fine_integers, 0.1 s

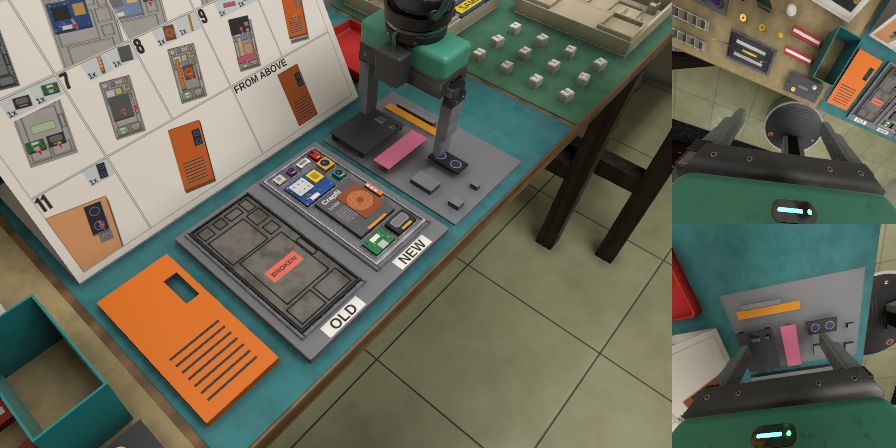R 488 -362 42, -1 0 -100, -97 24 1, 101. L 499 183 234, 0 0 -100, 0 -100 0, 110. Camera 306 128 467, 31 -56 -77, -87 -49 1
48763,-36240,4235,19400,-24666,-64,10054,49870,18283,23381,-31402,-2,32,11000

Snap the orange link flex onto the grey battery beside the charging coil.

49071,-40127,3423,19381,-24662,-7,10054,49884,18273,23419,-31405,2,14,11000
